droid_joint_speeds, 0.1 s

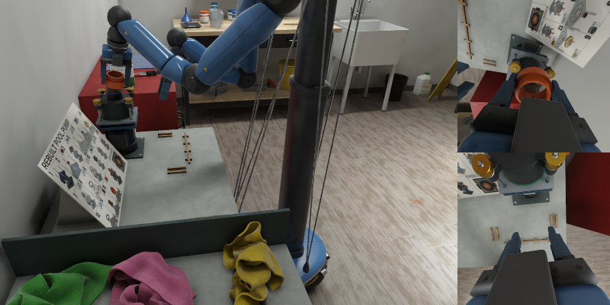R joints -6 -7 135 0 -110 0, 415 -182 233, 32 3 -95, 10 -99 1, 58. L joints -32 37 90 -1 -112 131, 574 -92 322, 22 -13 -97, 96 17 20, 69. Torso joints 736. Base. Camera 364 1145 724, -14 -85 -50, -99 16 1

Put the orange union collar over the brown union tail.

[0.00, 0.00, -0.01, 0.00, 0.00, 0.00, 0.38, -0.20, 0.73, -1.26, -0.06, 0.14, 0.88, 0.31, 0.000, 0.000, 0.000, 0.00]
